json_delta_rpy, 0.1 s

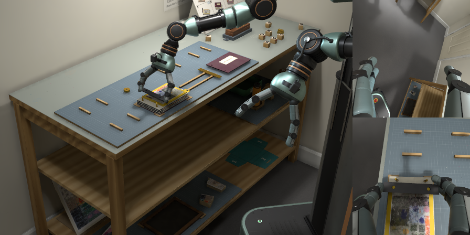R 595 -178 72, 42 35 -84, 70 -71 5, 99, tips 0 -62 146, 12 47 148, -12 60 146. L 379 410 282, 55 31 -77, 80 -44 40, 126, tips 0 75 145, 12 -74 147, -12 -74 147. Base. Camera 798 1475 1008, -15 -83 -53, -99 17 1

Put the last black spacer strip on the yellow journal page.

{"right": {"position": {"x": 2.0, "y": 1.7, "z": -0.5}, "grip": 0.67}}
